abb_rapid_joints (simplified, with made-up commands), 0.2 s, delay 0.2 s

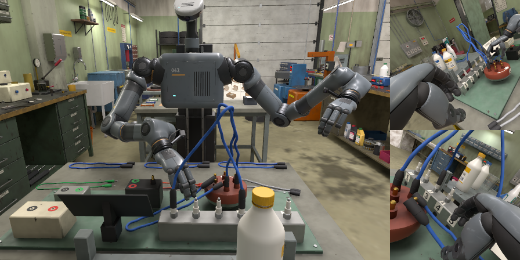R joints 29 28 -46 102 20 -50 38, 604 23 89, 16 28 -95, 87 42 27, 51, tips 17 13 124, 27 81 125, 6 81 124, -13 41 66. L joints -6 40 47 111 94 -95 -29, 422 470 221, 17 -39 -90, -82 45 -35, 24, tips 17 -27 124, 25 -67 124, 6 -67 124, -13 -40 67. Torso joints 659. Base. Camera 1281 106 473, -96 -8 -28, -8 100 -1
T_ROB_R: MoveAbsJ [29.0,27.5,-45.5,102.4,20.3,-49.8,37.8], v10, fine, tool0;
T_ROB_R: g_MoveTo 51.4;
T_ROB_R: Set_thumb [16.7,12.7,123.6];
T_ROB_R: Set_index [26.6,80.6,124.8];
T_ROB_R: Set_middle [5.6,80.7,124.4];
T_ROB_R: Set_ring [-13.1,40.5,66.4];
T_ROB_L: MoveAbsJ [-6.4,39.5,47.4,110.8,94.4,-94.9,-28.9], v10, fine, tool0;
T_ROB_L: g_MoveTo 23.7;
T_ROB_L: Set_thumb [16.7,-26.6,123.8];
T_ROB_L: Set_index [25.3,-66.9,124.4];
T_ROB_L: Set_middle [5.6,-66.8,124.3];
T_ROB_L: Set_ring [-13.1,-40.2,67.0];
Set_torso [659.5];
Set_base [0.0,0.0,0.0];

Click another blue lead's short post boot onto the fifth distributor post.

T_ROB_R: MoveAbsJ [28.2,24.3,-47.7,95.5,17.0,-45.4,39.8], v150, fine, tool0;
T_ROB_R: Set_thumb [16.9,13.1,123.6];
T_ROB_R: Set_index [26.7,80.1,124.8];
T_ROB_R: Set_middle [5.6,79.9,124.4];
T_ROB_R: Set_ring [-13.3,40.5,65.7];
T_ROB_L: Set_thumb [16.8,-26.7,124.0];
T_ROB_L: Set_index [25.2,-67.3,124.4];
T_ROB_L: Set_middle [5.6,-67.0,124.3];
T_ROB_L: Set_ring [-13.1,-40.2,67.2];
